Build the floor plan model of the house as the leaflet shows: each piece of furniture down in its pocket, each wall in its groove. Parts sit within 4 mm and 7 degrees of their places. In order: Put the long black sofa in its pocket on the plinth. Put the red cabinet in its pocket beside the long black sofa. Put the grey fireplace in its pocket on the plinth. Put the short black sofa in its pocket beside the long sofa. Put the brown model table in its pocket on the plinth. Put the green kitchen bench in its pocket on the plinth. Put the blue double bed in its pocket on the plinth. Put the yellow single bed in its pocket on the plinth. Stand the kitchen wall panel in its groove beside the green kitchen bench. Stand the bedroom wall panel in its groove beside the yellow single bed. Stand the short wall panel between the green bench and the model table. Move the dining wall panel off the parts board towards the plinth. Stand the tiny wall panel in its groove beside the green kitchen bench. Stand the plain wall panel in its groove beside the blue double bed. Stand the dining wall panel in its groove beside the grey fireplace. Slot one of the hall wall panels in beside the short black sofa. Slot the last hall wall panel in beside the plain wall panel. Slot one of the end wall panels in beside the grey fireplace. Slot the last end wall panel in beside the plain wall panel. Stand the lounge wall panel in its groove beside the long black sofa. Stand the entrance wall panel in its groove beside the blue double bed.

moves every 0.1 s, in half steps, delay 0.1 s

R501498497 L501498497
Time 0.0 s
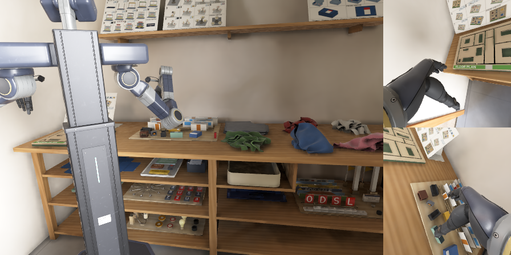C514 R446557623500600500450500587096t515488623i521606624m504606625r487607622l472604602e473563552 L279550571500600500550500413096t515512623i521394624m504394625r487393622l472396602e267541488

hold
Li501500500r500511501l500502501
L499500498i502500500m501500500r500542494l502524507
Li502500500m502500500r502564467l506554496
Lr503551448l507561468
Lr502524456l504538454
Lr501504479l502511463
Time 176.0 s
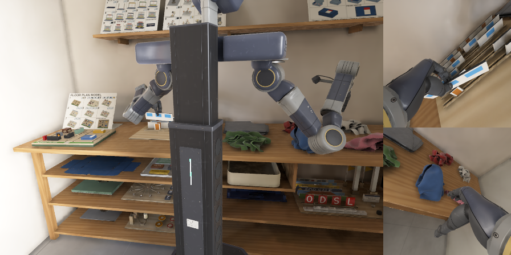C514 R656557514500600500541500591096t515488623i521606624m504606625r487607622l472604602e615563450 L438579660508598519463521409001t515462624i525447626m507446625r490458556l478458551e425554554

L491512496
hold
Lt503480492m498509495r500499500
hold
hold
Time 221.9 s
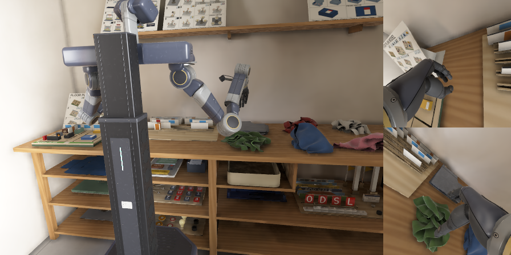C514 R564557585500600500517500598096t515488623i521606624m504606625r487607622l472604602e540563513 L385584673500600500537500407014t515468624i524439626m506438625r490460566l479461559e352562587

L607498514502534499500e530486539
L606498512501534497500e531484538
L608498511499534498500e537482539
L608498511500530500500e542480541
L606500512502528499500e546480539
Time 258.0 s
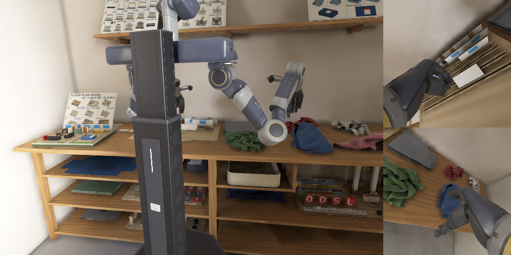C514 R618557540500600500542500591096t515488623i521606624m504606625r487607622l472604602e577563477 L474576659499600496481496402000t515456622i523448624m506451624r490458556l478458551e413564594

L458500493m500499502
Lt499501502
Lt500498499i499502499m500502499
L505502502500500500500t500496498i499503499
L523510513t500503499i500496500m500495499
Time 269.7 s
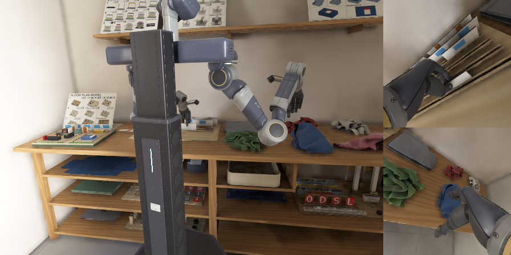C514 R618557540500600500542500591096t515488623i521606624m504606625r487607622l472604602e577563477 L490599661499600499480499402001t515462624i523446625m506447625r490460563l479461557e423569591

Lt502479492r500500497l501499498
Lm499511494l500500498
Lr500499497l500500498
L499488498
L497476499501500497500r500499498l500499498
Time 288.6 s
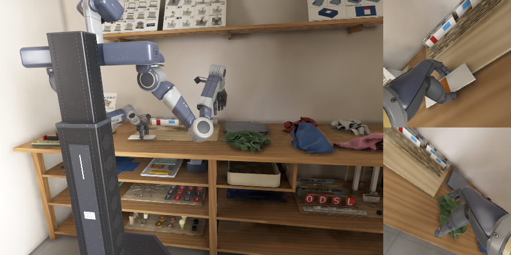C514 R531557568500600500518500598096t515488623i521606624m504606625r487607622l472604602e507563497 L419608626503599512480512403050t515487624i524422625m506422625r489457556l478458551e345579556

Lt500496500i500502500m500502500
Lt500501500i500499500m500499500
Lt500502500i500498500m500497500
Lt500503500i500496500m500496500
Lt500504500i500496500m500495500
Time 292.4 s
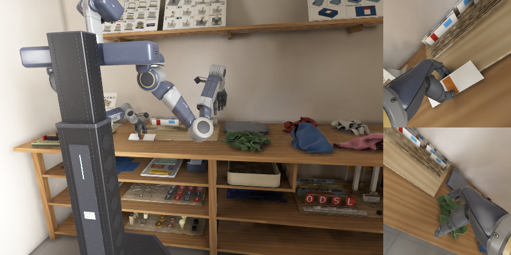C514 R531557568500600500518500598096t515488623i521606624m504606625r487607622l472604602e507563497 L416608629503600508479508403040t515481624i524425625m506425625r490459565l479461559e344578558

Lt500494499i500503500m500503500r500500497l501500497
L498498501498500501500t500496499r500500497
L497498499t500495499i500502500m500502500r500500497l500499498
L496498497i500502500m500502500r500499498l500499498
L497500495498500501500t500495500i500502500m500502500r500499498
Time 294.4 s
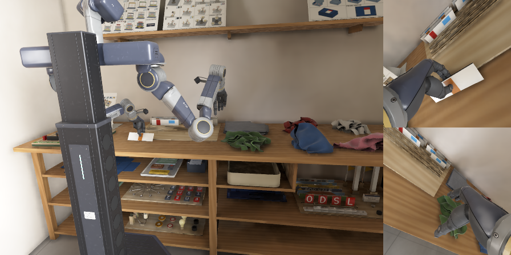C514 R531557568500600500518500598096t515488623i521606624m504606625r487607622l472604602e507563497 L415602624500600500479500402012t516465623i523438625m506437625r490458558l478459552e344577560

Li500499500r500501504
Lr500500502l500500502
hold
hold
Lr500500501
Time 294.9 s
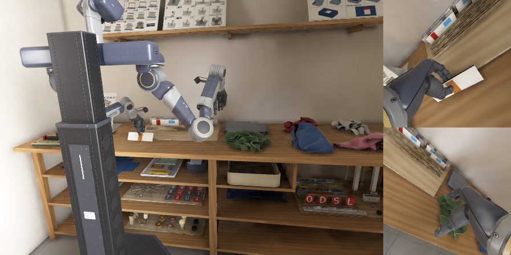C514 R531557568500600500518500598096t515488623i521606624m504606625r487607622l472604602e507563497 L414601624500600500479500402017t515469624i524437625m506437626r490460565l479461559e344577561

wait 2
L495500491
L493500486i500499500
L494500485t500496499i500501500m500503499r500500499
L497498486t500499500i500502500m500502499r500500501
L496498488t500497499i500501500m500502499r500500499
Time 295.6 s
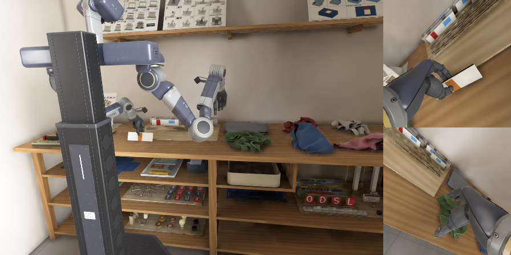C514 R531557568500600500518500598096t515488623i521606624m504606625r487607622l472604602e507563497 L414601621500600500479500402017t515469624i524437625m506437625r490460566l479461559e344578558

L495500491t500492498i499503499m500504499r500500498l500500498
L496500493t500500501i500501501m500500501r500501500l501500500
Lt500499500i500501500m500501500r500500501
Lt500505502i501499501m500498501l500500501
Lt500498501i500504500m500504501
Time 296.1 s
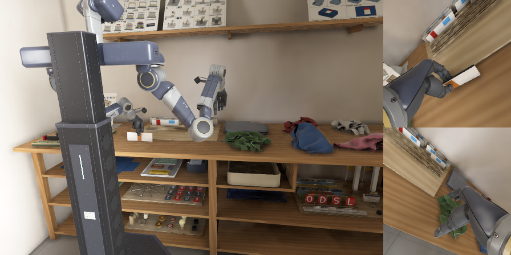C514 R531557568500600500518500598096t515488623i521606624m504606625r487607622l472604602e507563497 L413601620500600500479500402010t515465624i523439625m506440625r490460566l479461559e344579557

Li500505500m500504500
Lt500495500i500506500m500506500
Lt500494500i500506500m500506500
Lt500497500i500506500m500501500
Lt500494498i499502499m500502498
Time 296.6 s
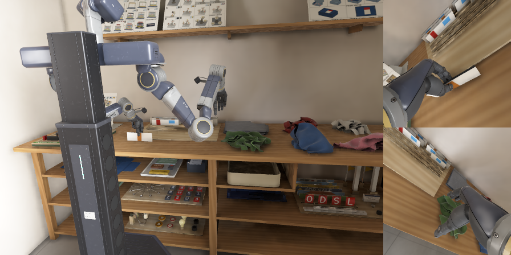C514 R531557568500600500518500598096t515488623i521606624m504606625r487607622l472604602e507563497 L413601620500600500479500402003t515463625i524445626m506445626r490460566l478461559e344579557

Lt501486494i498505497m499505496r500500497l501500498
Lt502479491i498508496m499509495
Lt502479492i498509496r500500497l501499497
Li498510496m500510496r500500497
Lr500500497l501500498
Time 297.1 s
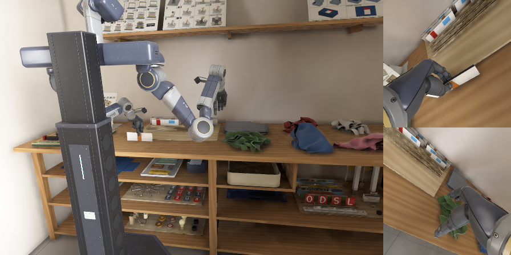C514 R531557568500600500518500598096t515488623i521606624m504606625r487607622l472604602e507563497 L413601620500600500479500402001t515461624i523445626m506445625r490460563l479460557e344579557

Lt502481492r500500497l500500498
Lr500500497l500500498
L497496499
L498486501r500499497l500499498
L500476500
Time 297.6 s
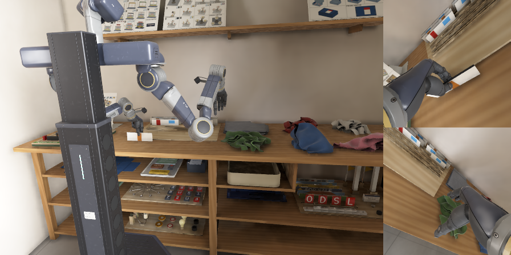C514 R531557568500600500518500598096t515488623i521606624m504606625r487607622l472604602e507563497 L413601620500600500479500402001t515461624i523445626m507445625r490460559l479460554e344579557

L499466498
L497462499m499510495r500499499l500499498
L499476498
L499492498
Lr499499499
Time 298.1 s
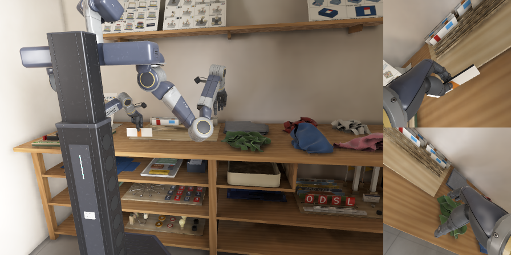C514 R531557568500600500518500598096t515488623i521606624m504606625r487607622l472604602e507563497 L414593620500600500479500402001t515461624i523445626m507445625r490458557l478458551e345577561

hold
L497496499
L497484499
L499468498
L499442498
L493422504503500501500e504470554
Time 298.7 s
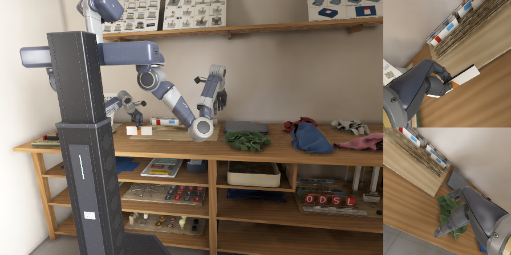C514 R531557568500600500518500598096t515488623i521606624m504606625r487607622l472604602e507563497 L414590620500600500479500402001t515461624i523445626m508445625r490458556l478458551e345576564

L469428523504500500500
L444448548504498500500
L428470561504498500500
L422486566504498500500
L419494565506498499500
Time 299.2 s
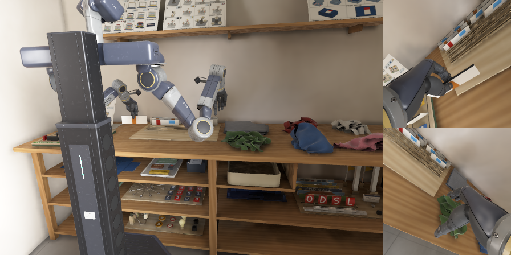C514 R531557568500600500518500598096t515488623i521606624m504606625r487607622l472604602e507563497 L403574629500600504480503402001t516461624i523445626m508445625r490458556l478458551e342570572

L418498564506498499500e463498490
L416500560506498499500e463496490
L413498558506498499500e467496488
L410496552506498499500e470498486
L407498547508498498500e470498486
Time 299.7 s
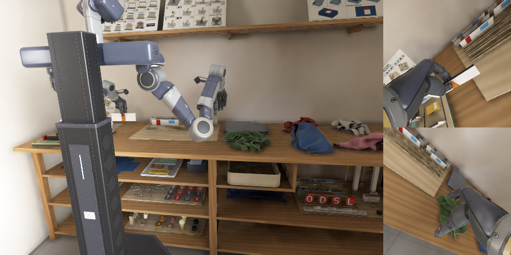C514 R531557568500600500518500598096t515488623i521606624m504606625r487607622l472604602e507563497 L378574649501600509482509402001t516461624i523445626m508445625r490458556l478458551e331569569

L405498539508498498500
L401498532507498501500
L399498522507498501500
L397498514508496498500t503481492i498509496m498511494r500499500
L397500502508496498500
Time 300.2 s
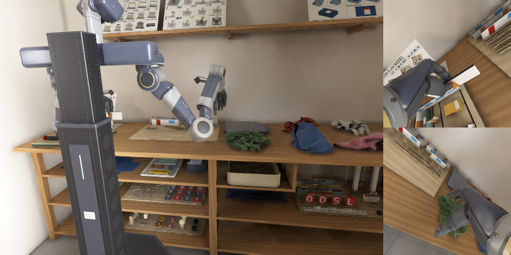C514 R531557568500600500518500598096t515488623i521606624m504606625r487607622l472604602e507563497 L351573659502599516483516403001t516461624i523445626m508445625r490458556l478458551e324569564

L397500493507498501500e474502468
L396498487507498501500
L397498480506498499500
L401498471506498499500
L403500466506498499500
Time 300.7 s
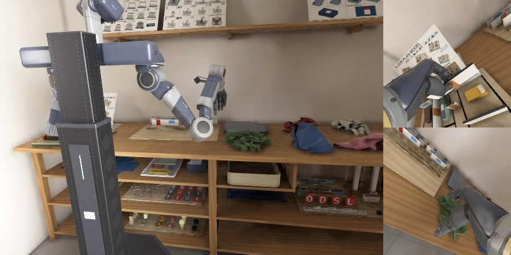C514 R531557568500600500518500598096t515488623i521606624m504606625r487607622l472604602e507563497 L322573657502597522486522404001t516461624i523445625m507446625r490457556l478458551e318571554

L403500463506498499500
L403500458504498500500
L404502456504498500500e481496472
L408504454504498500500t501481492m499509495
L416514456504498500500
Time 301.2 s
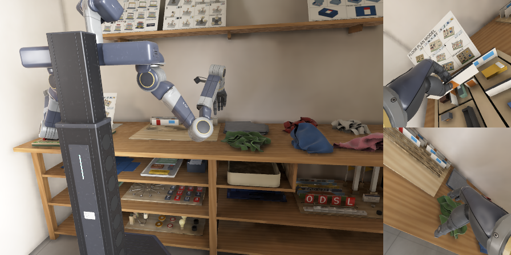C514 R531557568500600500518500598096t515488623i521606624m504606625r487607622l472604602e507563497 L298574647502596527488527405001t516461624i523445625m507446625r490457556l478458551e315571548

L428522461504498500500
L453528475
L477526487503498501500
L493516495
hold
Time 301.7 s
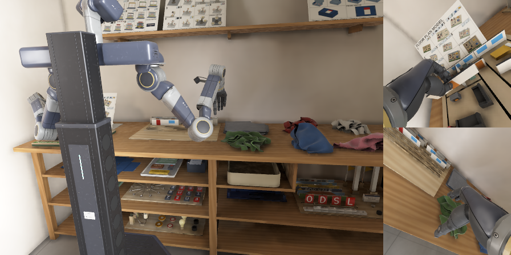C514 R531557568500600500518500598096t515488623i521606624m504606625r487607622l472604602e507563497 L282580639502595531489531406001t516461624i523445625m507446625r490457556l478458551e315572543

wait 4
L502498499
hold
hold
hold
L495502512499510498500
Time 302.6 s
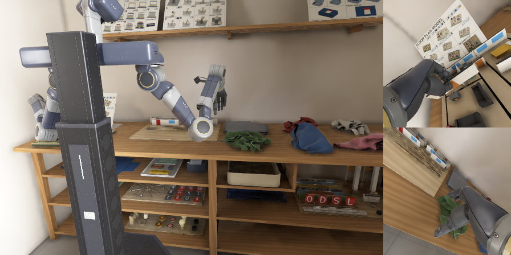C514 R531557568500600500518500598096t515488623i521606624m504606625r487607622l472604602e507563497 L282580640502595531489531405001t516461624i523445625m507446625r490457556l478458551e315572543

L491506525499518498500
L492508520500512500500
L496508505
L499510498500500500500
L501518497
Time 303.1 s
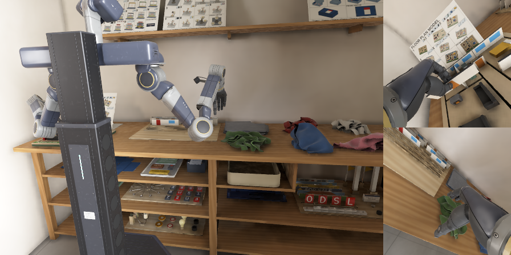C514 R531557568500600500518500598096t515488623i521606624m504606625r487607622l472604602e507563497 L280583643505595530481530406001t516461624i523445625m507446625r490457556l478458551e311569546

L502532504
L502542508t500481493i499509497m498509495
L500540509
L500534509
L502524504
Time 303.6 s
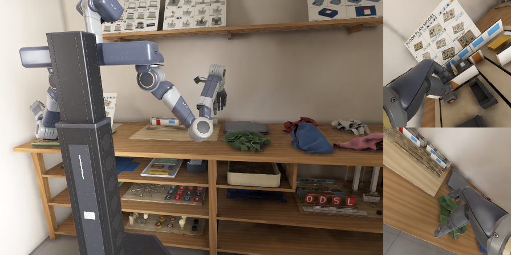C514 R531557568500600500518500598096t515488623i521606624m504606625r487607622l472604602e507563497 L281593645505595530481530406001t515461624i524445626m506446625r490457556l478458551e314570546

L502514499
L500506496
L500504496
L499502494m500508496
L498502492
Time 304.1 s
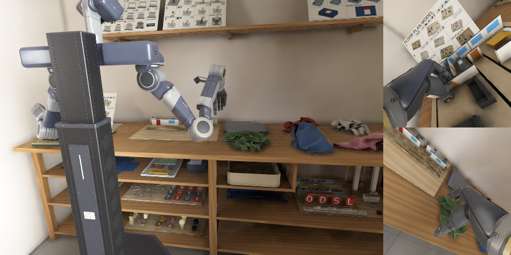C514 R531557568500600500518500598096t515488623i521606624m504606625r487607622l472604602e507563497 L281596645505595530481530407001t515461624i524445626m505446625r490457556l478458551e315571546

L497502490
L498502492496500500500
L501502502488500502500e481486508
L502500512477500503500
L503502519475500504500
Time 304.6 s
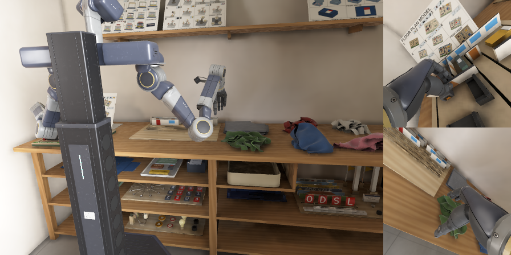C514 R531557568500600500518500598096t515488623i521606624m504606625r487607622l472604602e507563497 L281596645503598521481521404001t515461624i524446625m506446625r490457556l478458551e312568548

L504504520477500503500
L503508514483500502500
L502510508491500500500
L501510502496500500500
hold
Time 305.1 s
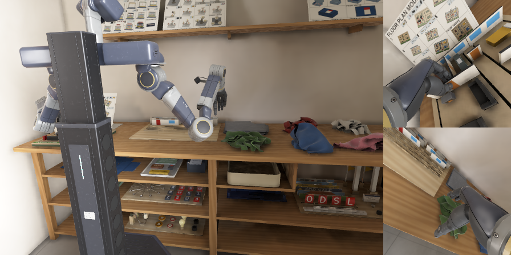C514 R531557568500600500518500598096t515488623i521606624m504606625r487607622l472604602e507563497 L281595648502600508481508402001t515461624i524445626m506445625r490457556l478458551e308564553

hold
hold
L499500498
L500490496502502499500
L499486489512500498500
L495484482525500496500
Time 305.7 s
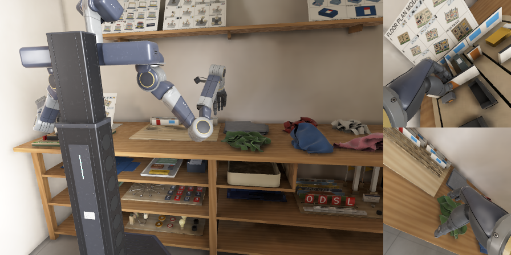C514 R531557568500600500518500598096t515488623i521606624m504606625r487607622l472604602e507563497 L281594648502600509480509402001t515461624i524445626m506445625r490457556l478458551e308564553

L495486478529500496500
L495486478528500497500
L497474481515500499500
L498460488
L499458494
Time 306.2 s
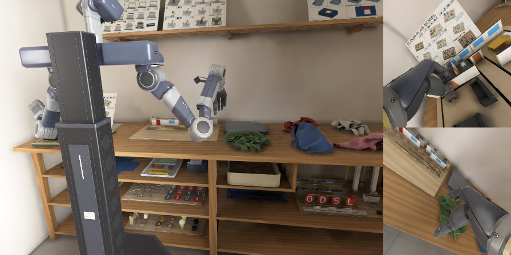C514 R531557568500600500518500598096t515488623i521606624m504606625r487607622l472604602e507563497 L280589644504596529482529406001t515461624i524445626m506445625r490457556l478458551e313570546

L498464496
L499478498
Lt502481493i497510496
hold
hold
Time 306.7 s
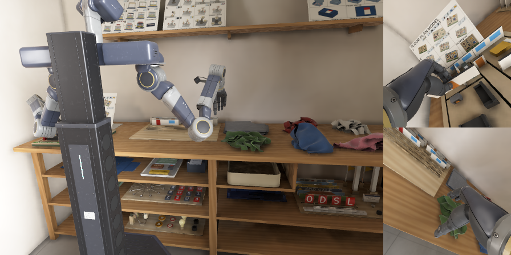C514 R531557568500600500518500598096t515488623i521606624m504606625r487607622l472604602e507563497 L280583643504596529481529406001t515461624i524445626m506445625r490457556l478458551e311569546

L501496497504494495500
L503498496506488494500
L503506496504490498500
L502518499502496499500
L502532504e504506495
